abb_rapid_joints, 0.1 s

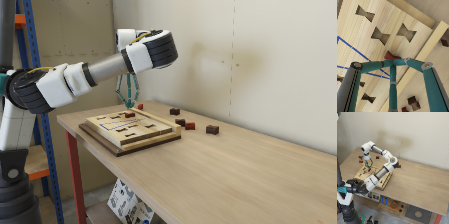R joints 126 42 -96 106 -71 95 -105, 489 -107 950, 0 0 -100, 98 -19 0, 0, tips 0 -5 200, 6 3 199, -4 3 200. Torso joints 197. Base. Camera -182 -1017 1215, 69 68 -26, 70 -71 -2
MoveAbsJ [125.6,42.4,-96.1,106.5,-70.5,94.6,-105.2], vmax, fine, tool0;
g_MoveTo 0.0;
Set_thumb [0.0,-5.2,199.6];
Set_index [5.7,3.2,199.5];
Set_middle [-4.1,3.0,200.0];
Set_torso [196.6];
Set_base [0.0,0.0,0.0];

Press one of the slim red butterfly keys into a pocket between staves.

MoveAbsJ [124.8,42.5,-96.5,107.1,-71.4,93.7,-105.0], vmax, fine, tool0;
Set_thumb [0.0,0.2,197.8];
Set_index [-0.4,-0.3,197.1];
Set_middle [3.2,-1.9,196.7];
